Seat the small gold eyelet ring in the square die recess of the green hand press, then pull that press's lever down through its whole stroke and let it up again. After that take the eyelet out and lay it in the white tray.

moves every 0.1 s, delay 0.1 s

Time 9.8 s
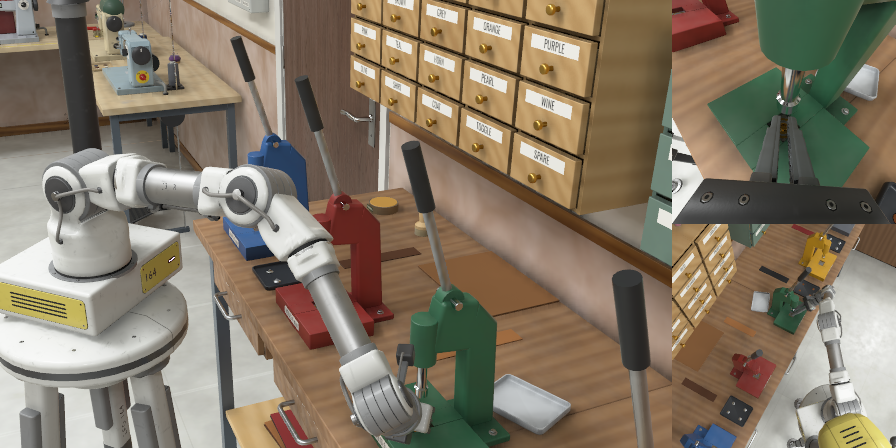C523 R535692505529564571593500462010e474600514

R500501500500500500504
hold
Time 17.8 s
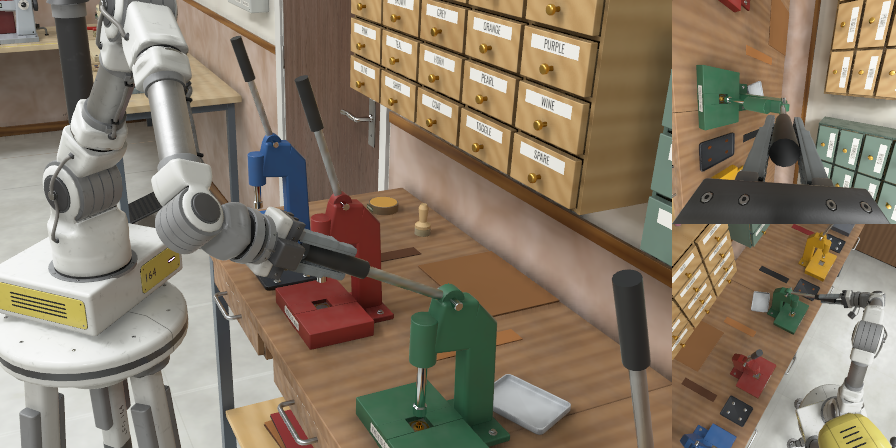C523 R506615494572549549546413519026e434536528

R519476508491501518500
R521477509491501518500
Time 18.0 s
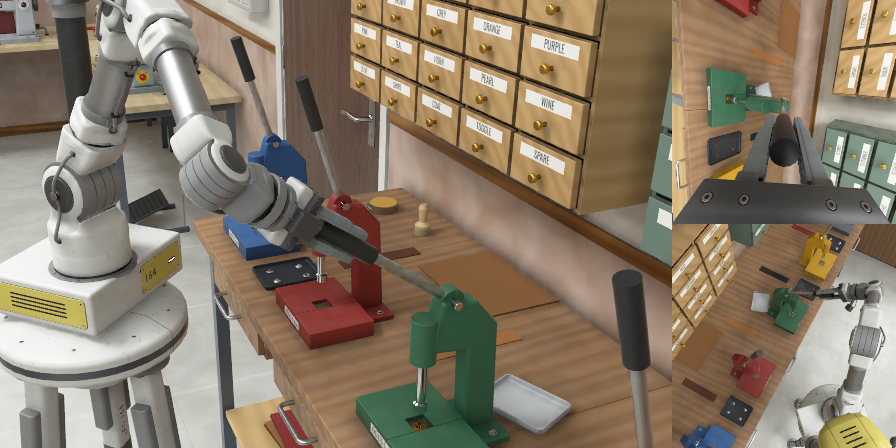C523 R509610495564560547557421524026e432534533

R523478510491501518500
R524480510492500518500
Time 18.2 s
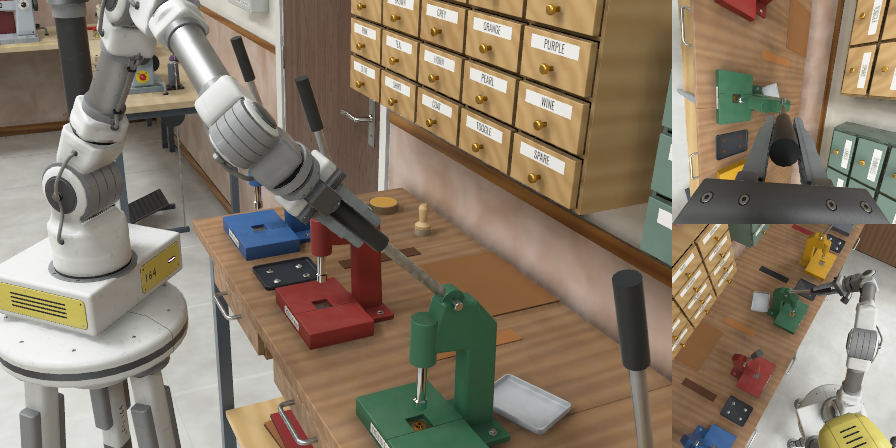C523 R514604497554573542568433529026e434533539

R525482511492500518500
R525485511492500517500
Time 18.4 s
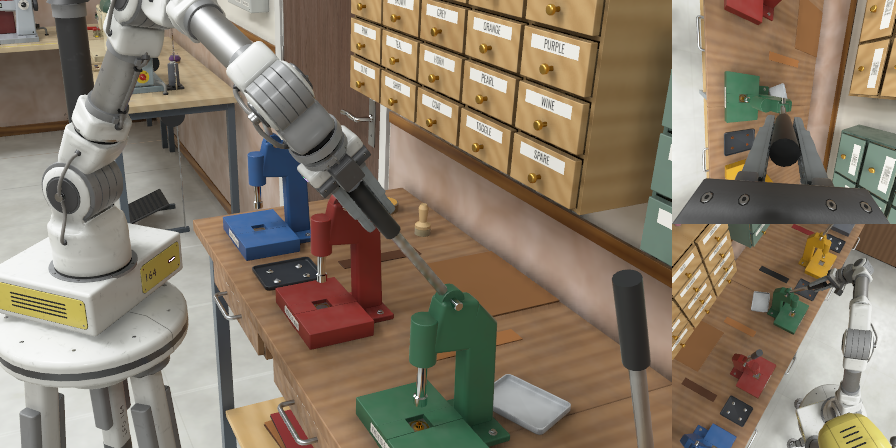C523 R519600499544581538576444532026e438535540

R525487511492500516500e532518507
R524489510492500515500
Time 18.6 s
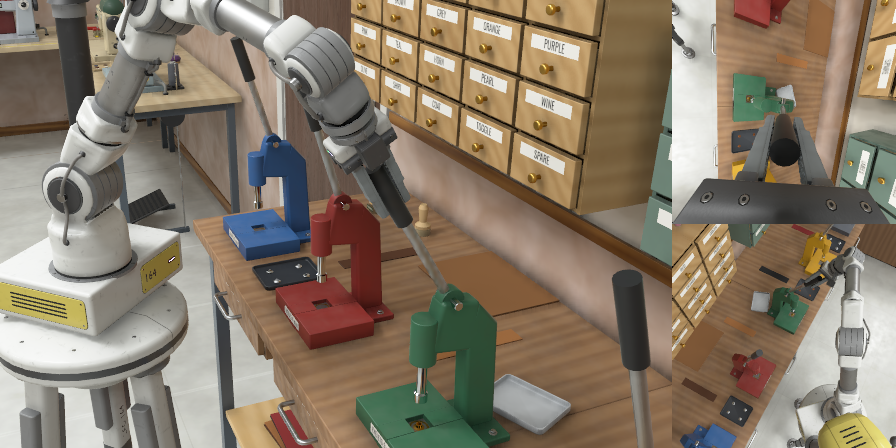C523 R523597501534588534582455535026e444538541

R520492508493500512526
R512496505496501507500
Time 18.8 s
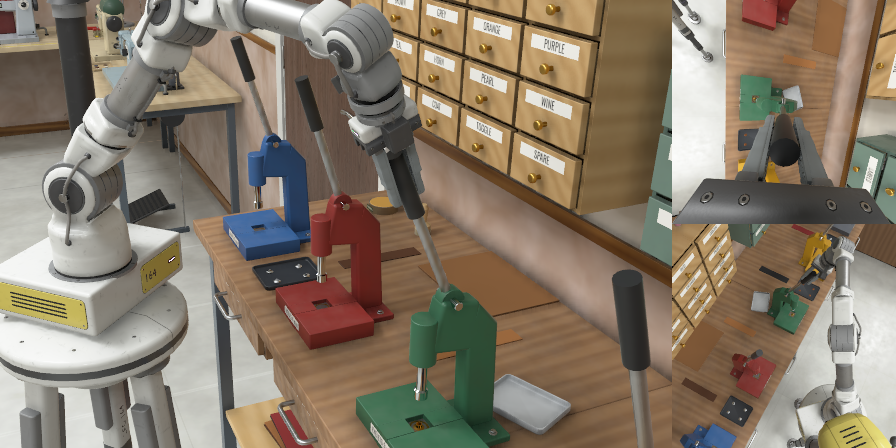C523 R527595503526591531586463536026e448541541

hold
hold
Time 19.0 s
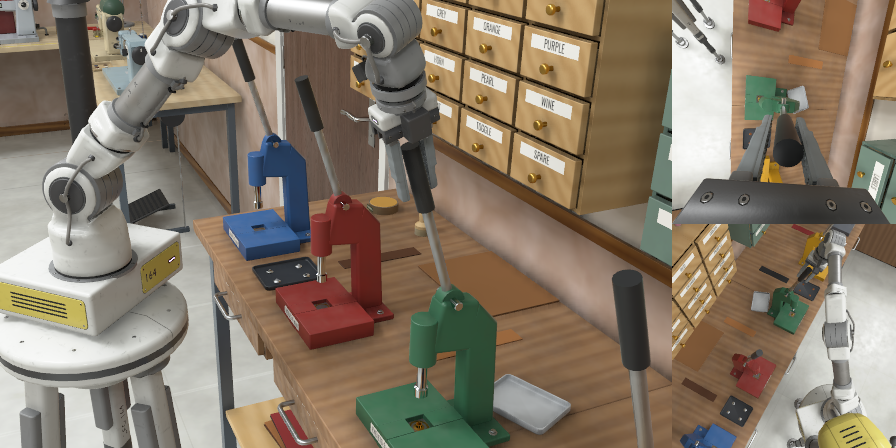C523 R530594504520594528588470537040e452544541

hold
hold
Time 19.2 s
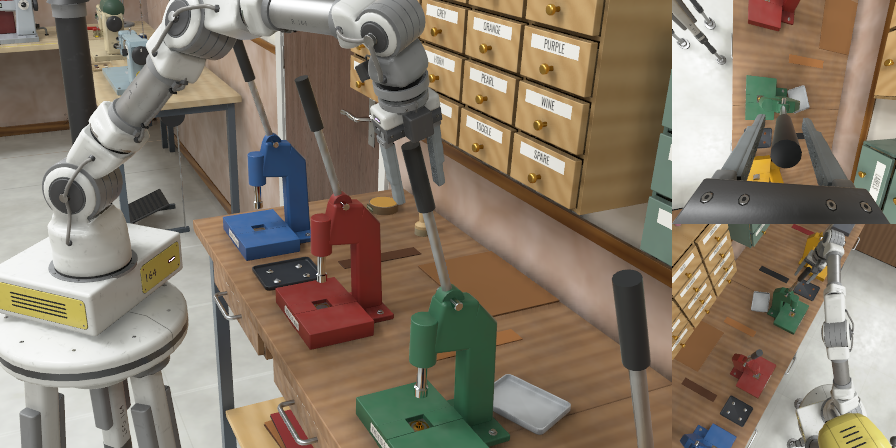C523 R530594504520594528588470537052e452544541

R495500513
R488500526500500499462
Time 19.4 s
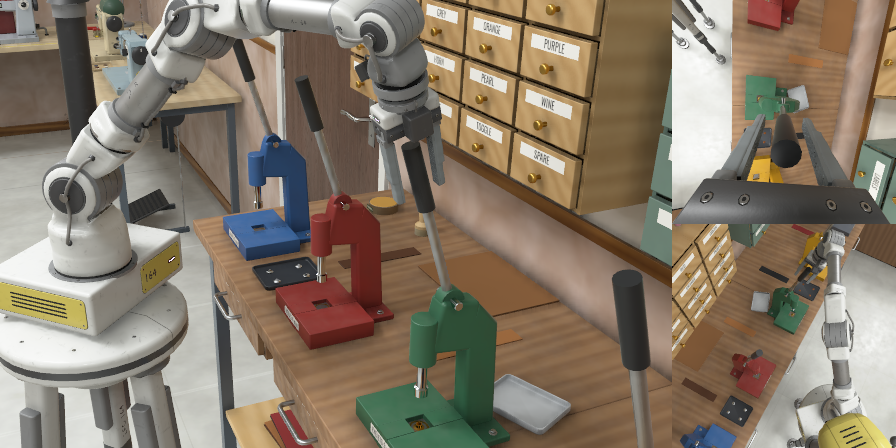C523 R530594504520594528588470537052e451543542

R478503536500503499500
R471509534500508500500
